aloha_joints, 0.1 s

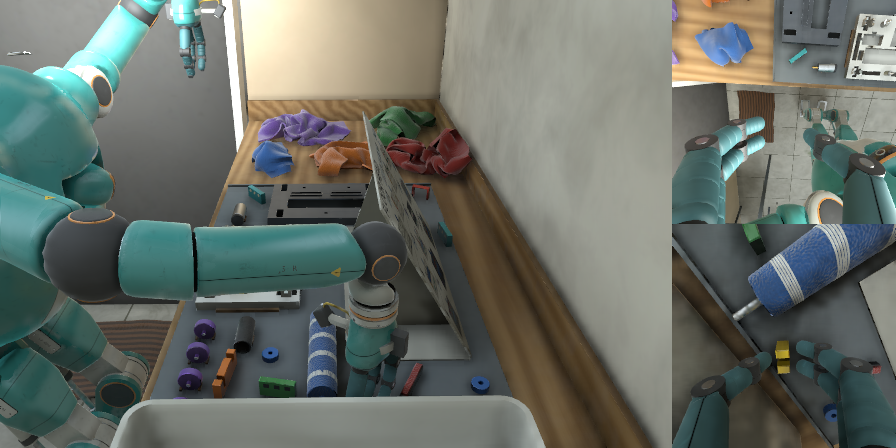R joints 102 64 -79 57 97 -83 -45, 636 -374 38, 0 -1 -100, 49 87 -1, 26, tips 0 -22 145, 12 21 147, -12 21 146. L joints 36 111 35 121 -46 115 -35, 287 333 320, 0 0 -100, 0 -100 0, 42, tips 0 30 145, 12 -29 146, -12 -29 146. Torso joints 400. Base. Camera 584 -901 606, 1 87 -49, 100 -2 0
[0.630, 1.930, 0.615, 2.103, -0.811, 2.006, -0.604, 0.33, 0.000, 0.030, 0.145, 0.012, -0.029, 0.146, -0.012, -0.029, 0.146, 1.774, 1.113, -1.386, 1.001, 1.686, -1.451, -0.780, 0.21, 0.000, -0.022, 0.145, 0.012, 0.021, 0.147, -0.012, 0.021, 0.146, 0.400, 0.000, 0.000, 0.000]

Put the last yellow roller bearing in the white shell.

[0.630, 1.930, 0.615, 2.103, -0.811, 2.006, -0.604, 0.34, 0.000, 0.030, 0.146, 0.012, -0.029, 0.146, -0.012, -0.029, 0.146, 1.774, 1.113, -1.386, 1.001, 1.686, -1.451, -0.780, 0.14, 0.000, -0.019, 0.145, 0.012, 0.016, 0.146, -0.012, 0.018, 0.146, 0.400, 0.000, 0.000, 0.000]
